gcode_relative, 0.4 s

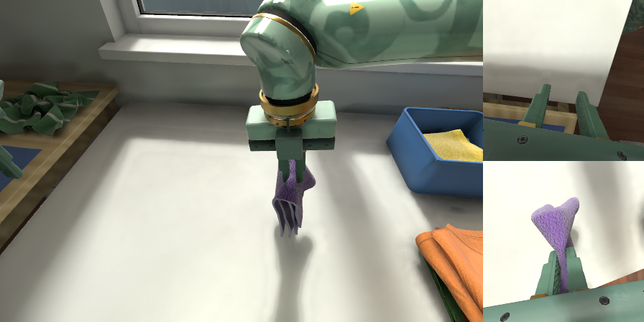R 487 -50 171, 0 -19 -98, -7 -98 19, 10. L 390 355 216, -1 0 -100, -100 7 1, 36. Base. Head 6 46. Camera 227 8 461, 69 7 -72, 10 -99 0

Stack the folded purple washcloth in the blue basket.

T1 G91 G1 X25.5 Y-45.0 Z46.6 A-1.2 B-2.0 C1.3 S5.1
